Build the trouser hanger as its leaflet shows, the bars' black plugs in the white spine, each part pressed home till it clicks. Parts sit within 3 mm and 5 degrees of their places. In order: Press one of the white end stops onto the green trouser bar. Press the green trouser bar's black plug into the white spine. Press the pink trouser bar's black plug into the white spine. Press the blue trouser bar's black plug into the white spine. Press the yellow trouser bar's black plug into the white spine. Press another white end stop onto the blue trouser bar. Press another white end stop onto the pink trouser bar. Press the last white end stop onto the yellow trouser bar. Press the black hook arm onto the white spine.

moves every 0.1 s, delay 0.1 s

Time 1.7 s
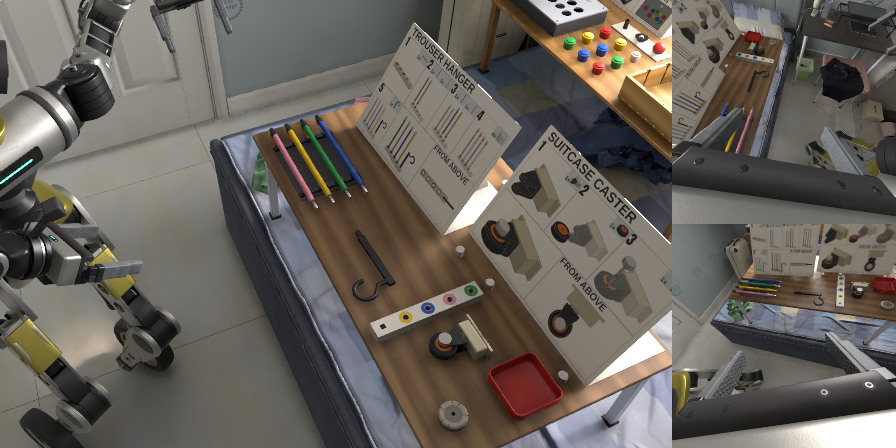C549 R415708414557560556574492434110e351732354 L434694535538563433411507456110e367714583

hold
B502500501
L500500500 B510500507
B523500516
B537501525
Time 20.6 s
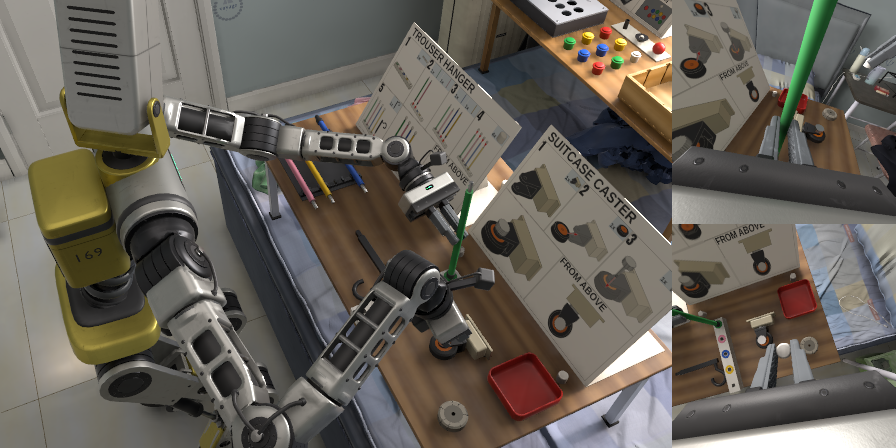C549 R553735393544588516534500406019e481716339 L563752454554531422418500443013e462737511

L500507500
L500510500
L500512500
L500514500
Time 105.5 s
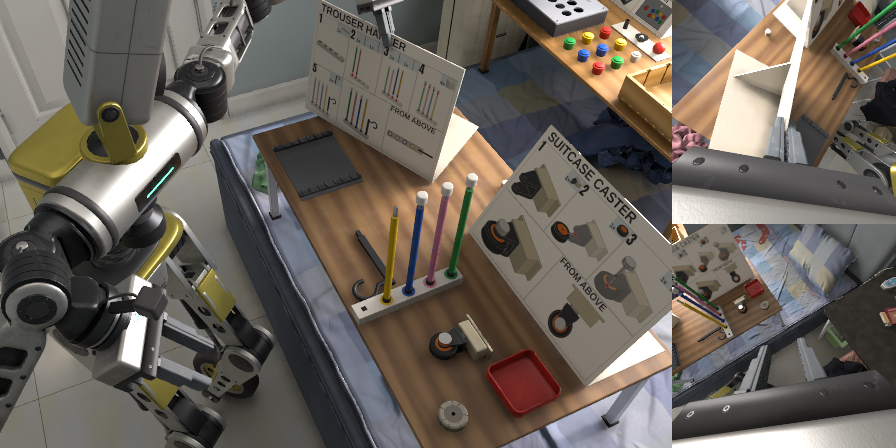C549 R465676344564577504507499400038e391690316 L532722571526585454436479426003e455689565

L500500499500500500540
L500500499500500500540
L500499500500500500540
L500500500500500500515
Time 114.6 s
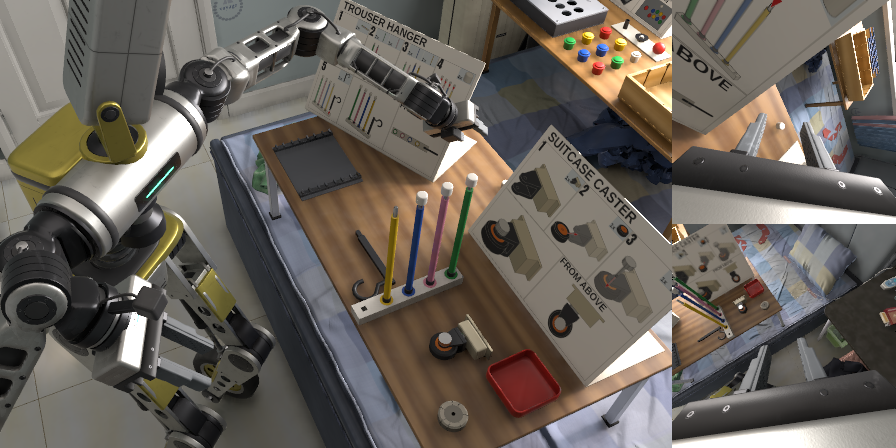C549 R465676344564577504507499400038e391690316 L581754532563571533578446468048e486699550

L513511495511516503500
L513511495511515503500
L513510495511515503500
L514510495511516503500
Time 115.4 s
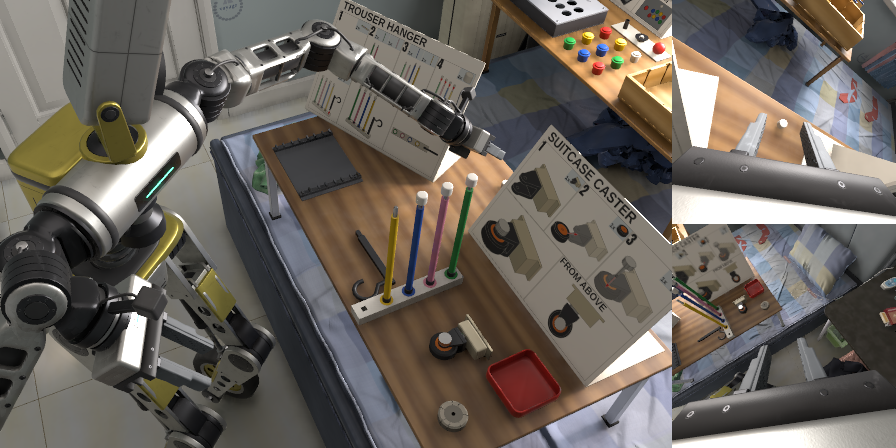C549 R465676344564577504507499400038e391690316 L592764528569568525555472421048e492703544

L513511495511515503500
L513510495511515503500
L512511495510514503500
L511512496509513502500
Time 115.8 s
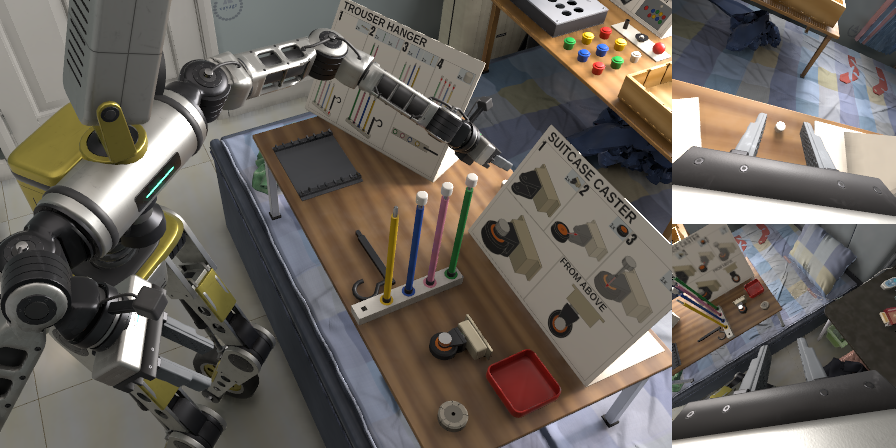C549 R465676344564577504507499400038e391690316 L598768526572567520537489408048e496706540

L508513496507510502500
L505513498504506501500
L503510499502503500500
L501508500501501500500
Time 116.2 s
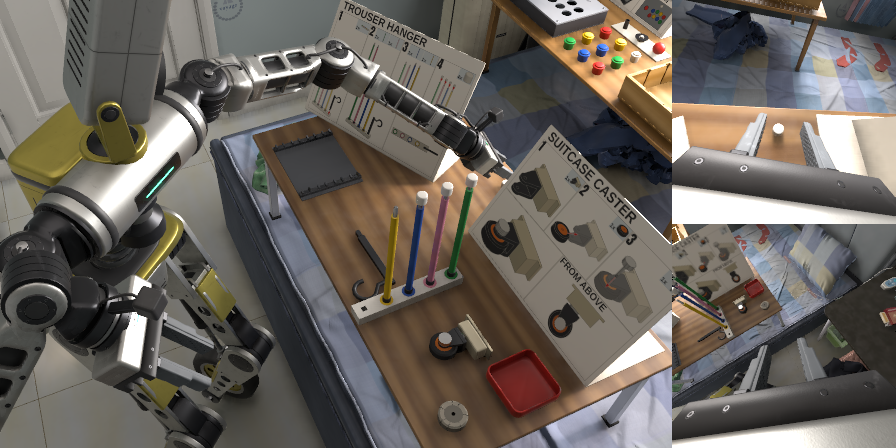C549 R465676344564577504507499400038e391690316 L602773524573567516523499403048e498708535

L500505500
hold
hold
hold
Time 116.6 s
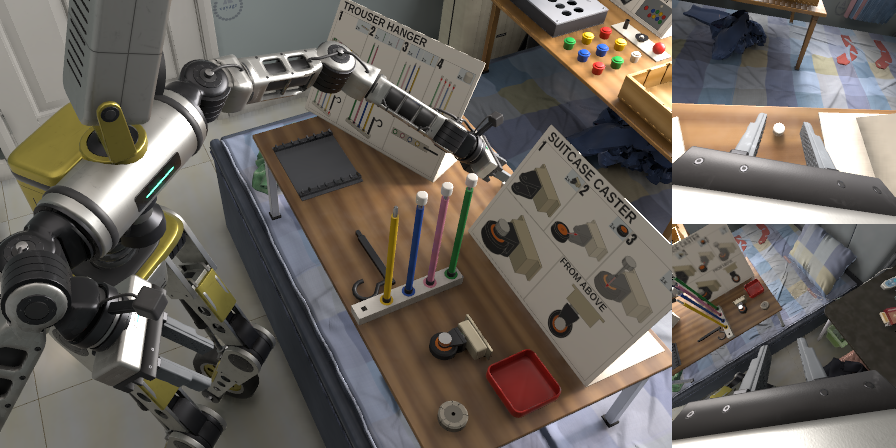C549 R465676344564577504507499400038e391690316 L602776524573567516522500402048e499709534

hold
L500505501500500500486
L500510502
L501515501
L503516502
L503516502
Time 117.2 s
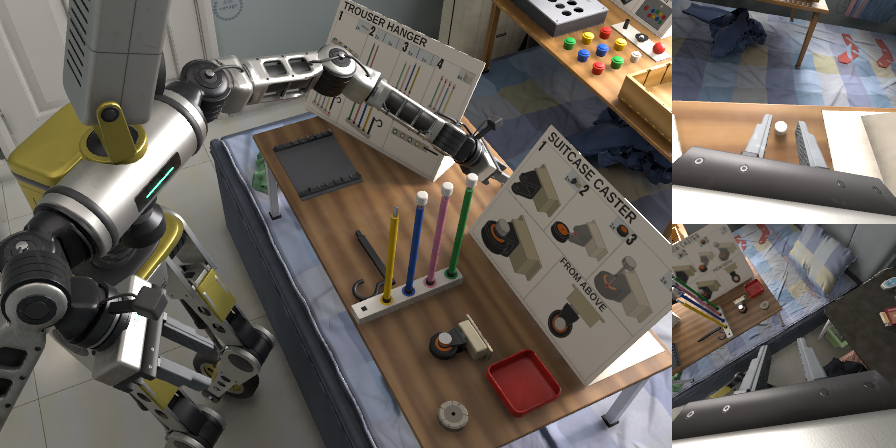C549 R465676344564577504507499400038e391690316 L602779525573567516522500402034e499711533

L503514501
L503510500
L503507500
L501504501
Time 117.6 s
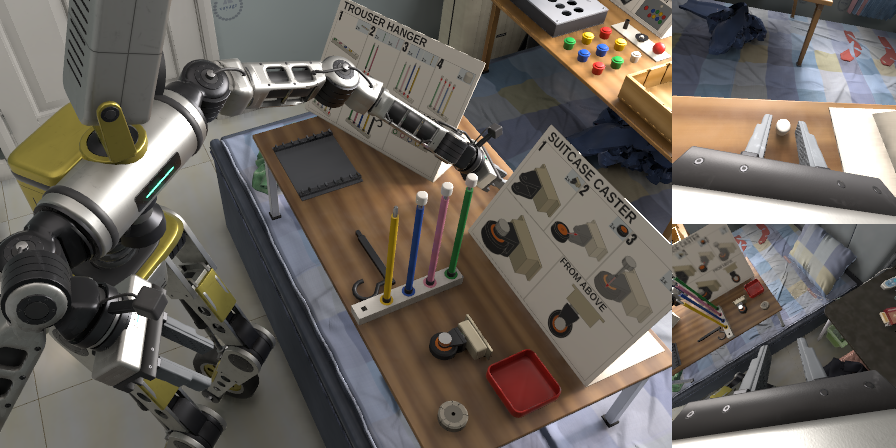C549 R465676344564577504507499400038e391690316 L604785525573567516522500402034e501715529

hold
L500500501
hold
L500500500500500500466
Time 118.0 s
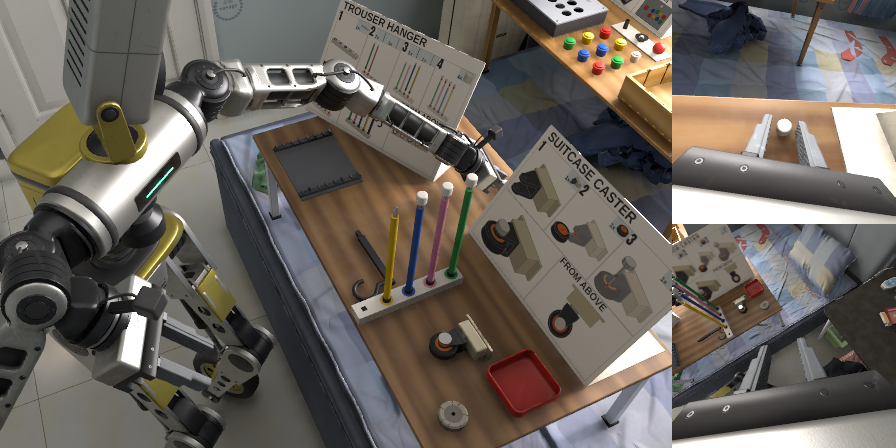C549 R464676344564577504507499400038e391690316 L604786525573567516522500402034e501715528

hold
L500500500
hold
L500499499
L499491499
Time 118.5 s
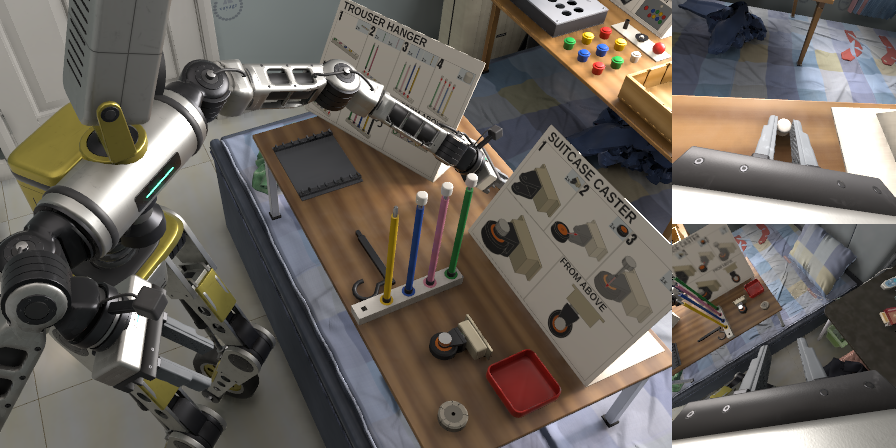C549 R465676344564577504507499400038e391690316 L604786525573567516522500402019e501715528

L496482498500501500500
L489474494500503500500
L482469489500505500500
L474466483500508500500
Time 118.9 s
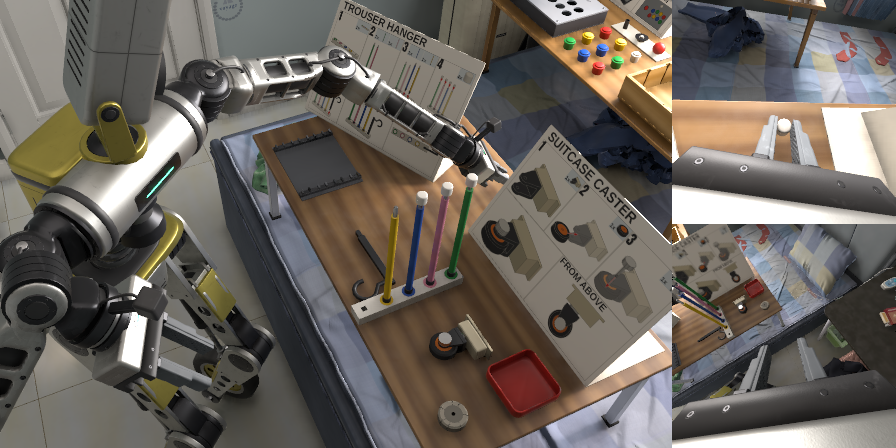C549 R465676344564577504507499400038e391690316 L601778523573567515519500402019e499711533

L468466479500510500500
L463467476500511501500
L460469475499512501500
L460469474499512500500
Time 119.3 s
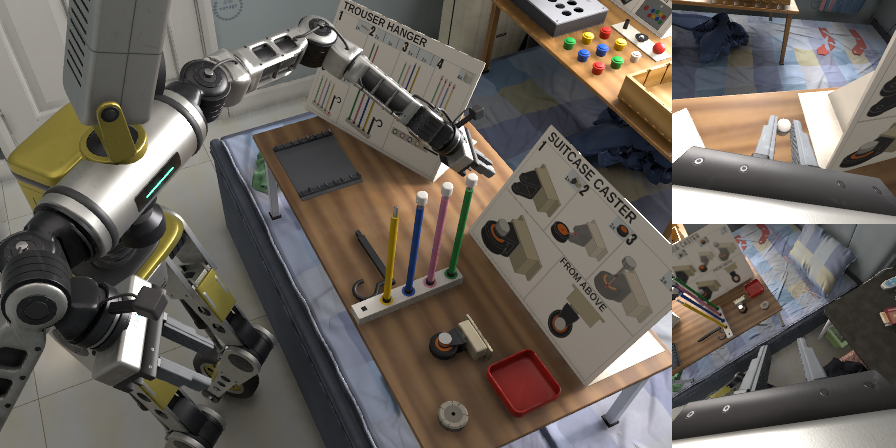C549 R465676344564577504507499400038e391690316 L587764514574567504505501400019e490702546

L460469474500512500500
L460469474500512501500
L460469474500512501500
L460468474500512500500
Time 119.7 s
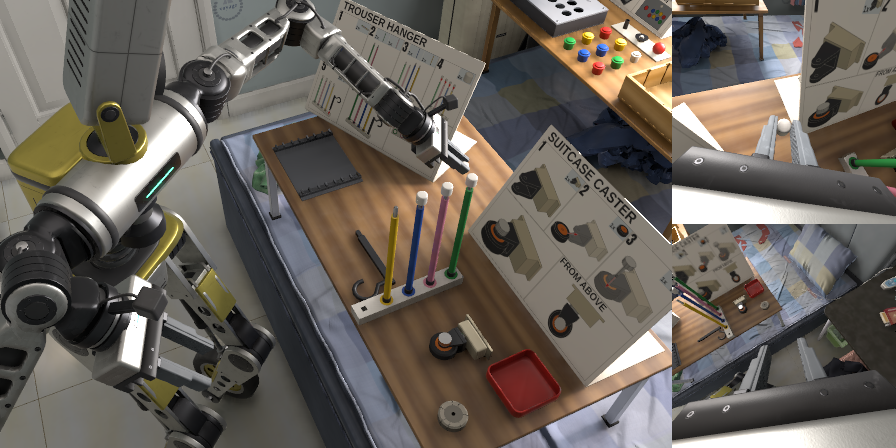C549 R465676344564577504507499400038e391690316 L570750504574567491488500401019e479695555

L459469474500512500500
L460468473499512501500
L461468472500513501500
L464469470500514500500e488497505
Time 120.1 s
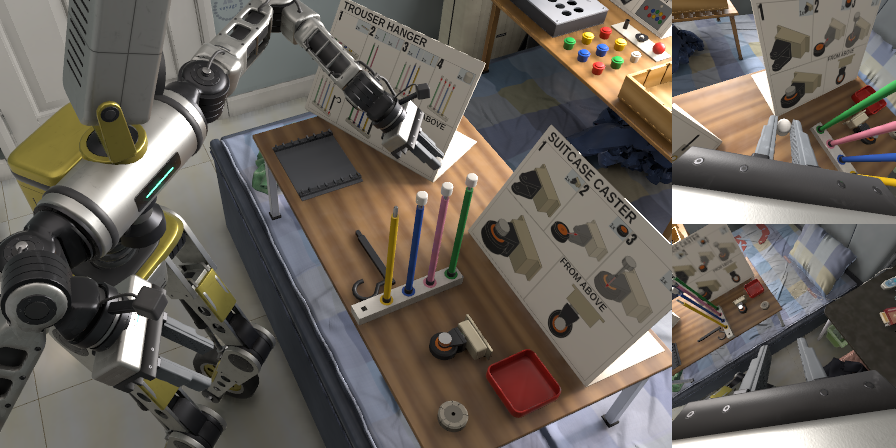C549 R464676344564577504507499400038e391690316 L553737493571567479471500404019e470690560

L466469467500515500500e493501503
L470469463500517501500
L473469459500518501500
L474469457499519500500
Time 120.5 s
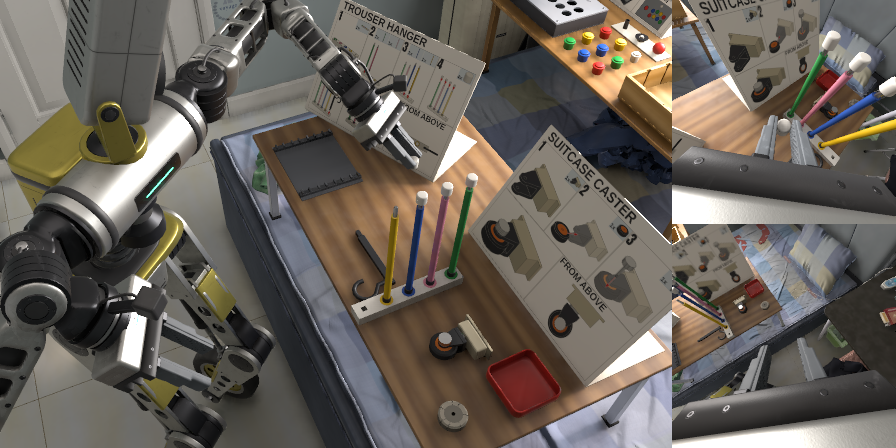C549 R464676344564577504507499400038e391690316 L539723478565567464450501413019e467689561

L475469456499520500500
L476470457500520500500
L477471458500519500500
L481475462500516500500
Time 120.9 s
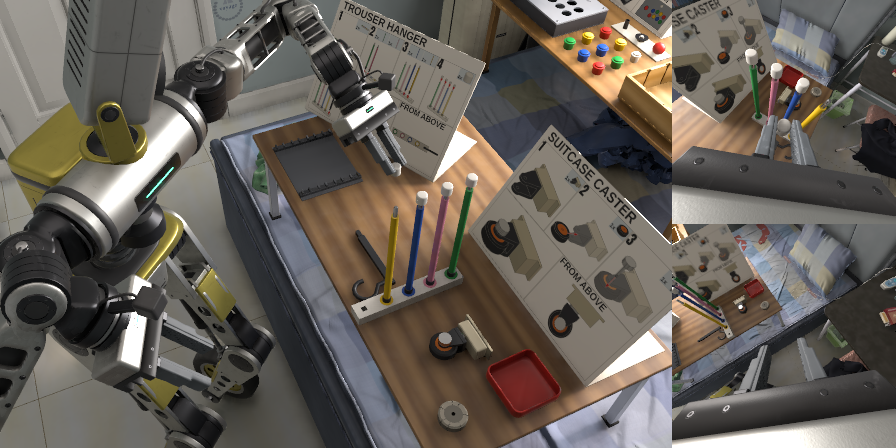C549 R465676344564577504507499400038e391690316 L528710460552567447428501431019e476690557

L486481467500513500500
L493490475499509500500
L499496482499505500500e513498488
L502500488e509497492
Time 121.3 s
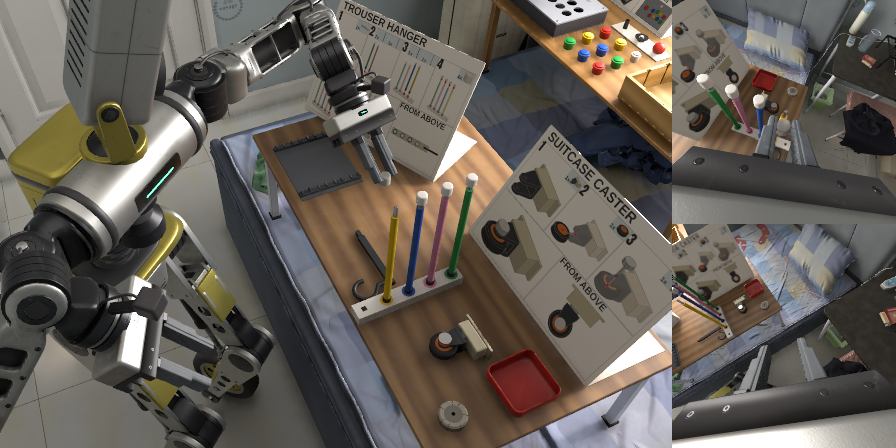C549 R465676344564577504507499400038e391690316 L523704447542567439417500444019e488691549

L503501492
L502502497500500500500
hold
hold
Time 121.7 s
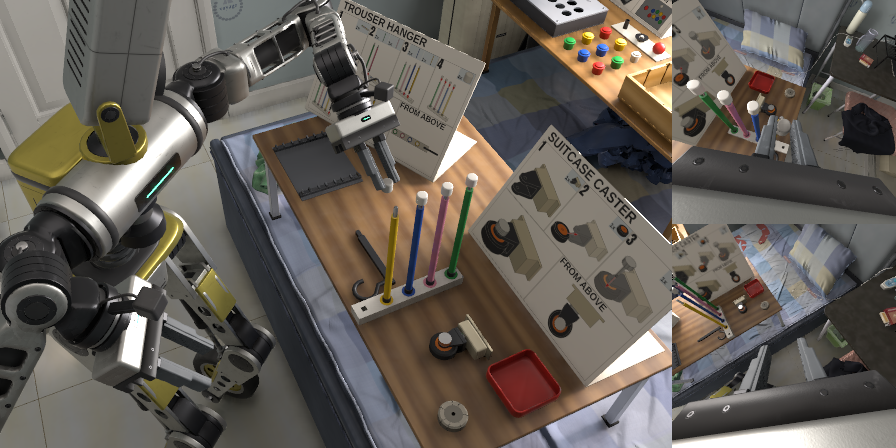C549 R465676344564577504507499400038e391690316 L524704445542567438417500445019e491690547

hold
hold
L504502495
L507505490
L509508488
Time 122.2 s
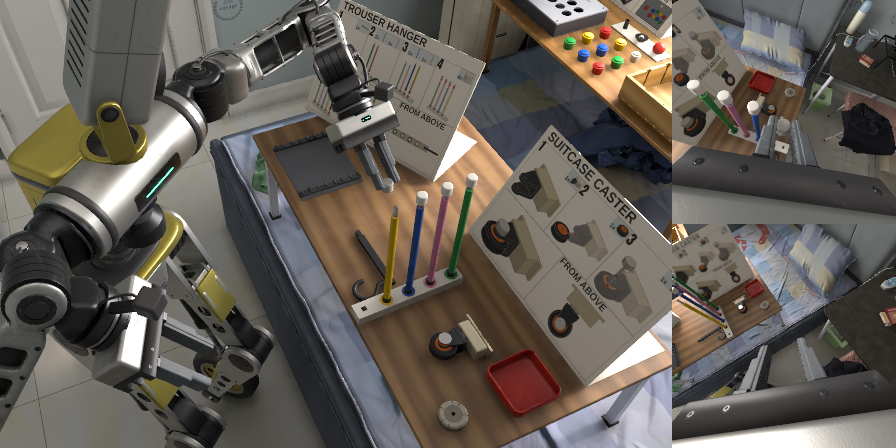C549 R464676344564577504507499400038e391690316 L525704444542567438417500444019e491690546

L509508489
L506507493
L503506496
hold
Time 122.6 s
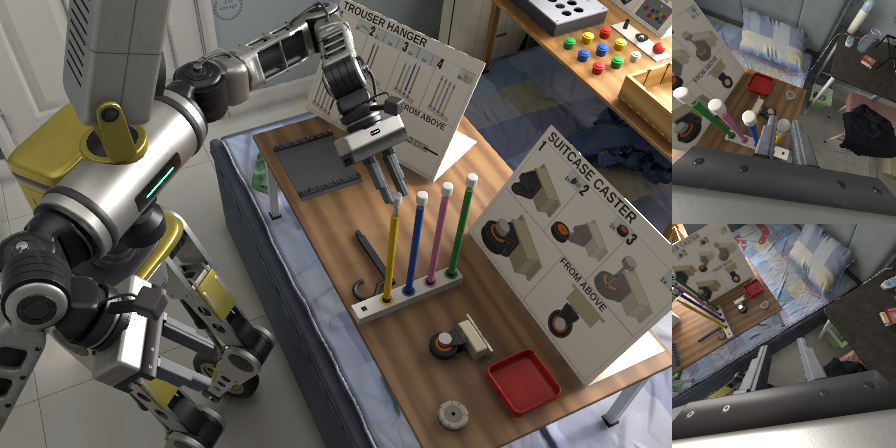C549 R465676344564577504507499400038e391690316 L528708440541567438417500445019e495691542

hold
hold
hold
L499502500
L499503500
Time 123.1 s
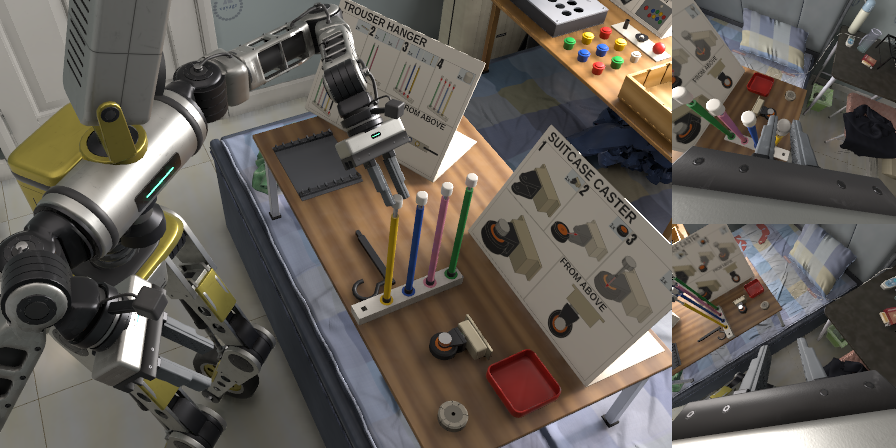C549 R465676344564577504507499400038e391690316 L528708439542567438417500444019e495691542

L500504500
L501505501
L500506501
L500506500
